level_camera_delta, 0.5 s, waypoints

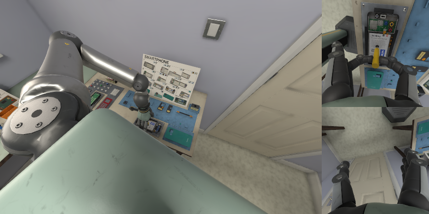R 521 288 1, 0 100 0, -84 0 55, 126, tips 0 -75 145, 23 74 147, 0 74 147, -23 74 147. L -90 645 287, 1 100 -7, 38 6 92, 8, tips 0 15 129, 23 -84 143, 0 -10 130, -23 -79 145. Base. Head 33 58. Camera 1502, 0 85 53, 100 0 0

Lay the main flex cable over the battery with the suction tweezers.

R500500501 L506504516471501512492t500480486i500495497m500531473r500500500 B500500500
